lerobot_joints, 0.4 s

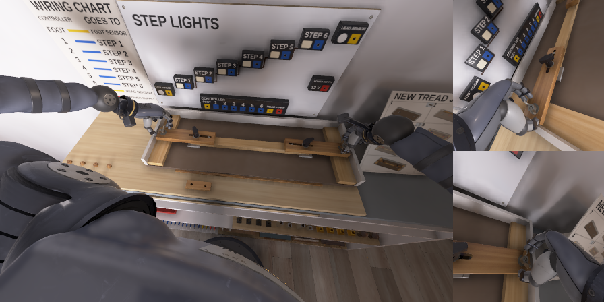R joints 73 42 -84 92 44 -65 63, 636 -206 966, 0 0 -100, 100 -8 0, 44, tips 15 17 124, 24 76 125, 6 76 125, -10 40 64, -22 39 59. L joints 22 105 -55 113 109 -19 -25, 398 458 966, 0 0 -100, -92 38 0, 44, tips 15 -18 124, 24 -77 125, 6 -76 125, -10 -40 66, -22 -39 59. Torso joints 770. Base. Head 26 56. Camera 114 31 1469, 50 25 -83, 44 -90 0
{"right_j1.pos": 72.8, "right_j2.pos": 42.4, "right_j3.pos": -84.4, "right_j4.pos": 91.9, "right_j5.pos": 44.3, "right_j6.pos": -64.7, "right_j7.pos": 63.2, "right_grip.pos": 46, "right_thumb_x.pos": 14.7, "right_thumb_y.pos": 16.7, "right_thumb_z.pos": 124.0, "right_index_x.pos": 23.7, "right_index_y.pos": 75.7, "right_index_z.pos": 125.0, "right_middle_x.pos": 6.3, "right_middle_y.pos": 75.7, "right_middle_z.pos": 125.5, "right_ring_x.pos": -9.7, "right_ring_y.pos": 40.3, "right_ring_z.pos": 63.9, "right_little_x.pos": -21.5, "right_little_y.pos": 39.2, "right_little_z.pos": 59.2, "left_j1.pos": 22.0, "left_j2.pos": 104.8, "left_j3.pos": -55.1, "left_j4.pos": 112.6, "left_j5.pos": 109.4, "left_j6.pos": -19.5, "left_j7.pos": -25.0, "left_grip.pos": 46, "left_thumb_x.pos": 15.0, "left_thumb_y.pos": -17.5, "left_thumb_z.pos": 123.9, "left_index_x.pos": 24.0, "left_index_y.pos": -76.8, "left_index_z.pos": 124.8, "left_middle_x.pos": 5.8, "left_middle_y.pos": -76.4, "left_middle_z.pos": 125.1, "left_ring_x.pos": -10.2, "left_ring_y.pos": -40.0, "left_ring_z.pos": 65.6, "left_little_x.pos": -21.7, "left_little_y.pos": -39.0, "left_little_z.pos": 59.5, "t1.pos": 769.8, "forward.pos": 0.0, "left.pos": 0.0, "turn_left.pos": 0.0, "pan.pos": 26.1, "tilt.pos": 56.0}

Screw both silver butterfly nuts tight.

{"right_j1.pos": 73.2, "right_j2.pos": 44.7, "right_j3.pos": -84.7, "right_j4.pos": 91.2, "right_j5.pos": 50.6, "right_j6.pos": -56.5, "right_j7.pos": 48.6, "right_grip.pos": 46, "right_thumb_x.pos": 14.8, "right_thumb_y.pos": 16.4, "right_thumb_z.pos": 124.0, "right_index_x.pos": 23.7, "right_index_y.pos": 75.8, "right_index_z.pos": 125.0, "right_middle_x.pos": 6.3, "right_middle_y.pos": 75.9, "right_middle_z.pos": 125.5, "right_ring_x.pos": -9.8, "right_ring_y.pos": 40.3, "right_ring_z.pos": 65.3, "right_little_x.pos": -20.9, "right_little_y.pos": 38.7, "right_little_z.pos": 59.5, "left_j1.pos": 13.8, "left_j2.pos": 107.8, "left_j3.pos": -50.3, "left_j4.pos": 117.8, "left_j5.pos": 70.2, "left_j6.pos": -15.0, "left_j7.pos": 25.9, "left_grip.pos": 46, "left_thumb_x.pos": 15.3, "left_thumb_y.pos": -17.2, "left_thumb_z.pos": 123.8, "left_index_x.pos": 24.0, "left_index_y.pos": -76.7, "left_index_z.pos": 124.8, "left_middle_x.pos": 5.8, "left_middle_y.pos": -76.3, "left_middle_z.pos": 125.1, "left_ring_x.pos": -10.2, "left_ring_y.pos": -39.9, "left_ring_z.pos": 66.2, "left_little_x.pos": -21.6, "left_little_y.pos": -39.1, "left_little_z.pos": 59.8, "t1.pos": 769.8, "forward.pos": -0.1, "left.pos": 0.0, "turn_left.pos": 0.0, "pan.pos": 25.9, "tilt.pos": 56.0}
